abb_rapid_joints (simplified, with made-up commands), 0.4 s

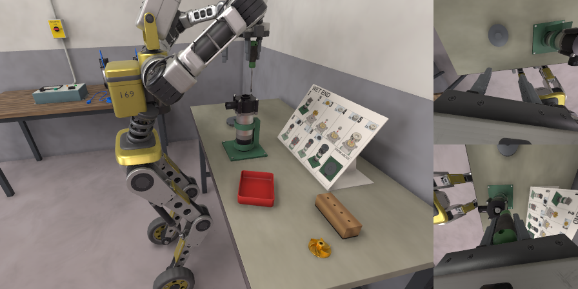R joints 130 11 -104 76 -51 96 -33, 426 -16 405, 0 0 -100, 100 8 0, 33. L joints 130 48 -104 104 120 -100 28, 391 210 368, 0 0 -100, -45 -89 0, 58. Torso joints 370. Base. Camera -27 -910 565, 27 83 -49, 95 -32 -2
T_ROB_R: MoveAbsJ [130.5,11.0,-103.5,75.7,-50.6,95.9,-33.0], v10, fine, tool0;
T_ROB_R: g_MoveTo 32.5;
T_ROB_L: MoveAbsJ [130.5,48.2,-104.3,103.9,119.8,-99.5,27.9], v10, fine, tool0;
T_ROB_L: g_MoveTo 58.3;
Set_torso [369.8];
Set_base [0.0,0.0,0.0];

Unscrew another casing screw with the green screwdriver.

T_ROB_R: MoveAbsJ [136.4,8.7,-112.9,74.9,-42.7,91.7,15.3], v100, fine, tool0;
T_ROB_R: g_MoveTo 22.7;
Set_base [-0.2,0.0,0.0];
